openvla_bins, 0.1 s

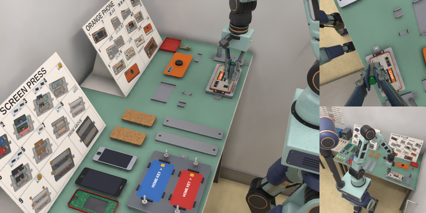R 258 -119 1445, -2 75 66, -90 -30 32, 11. Base. Camera 933, 2 -76 -64

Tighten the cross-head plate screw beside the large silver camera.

128 128 128 128 129 128 0 128 128 128
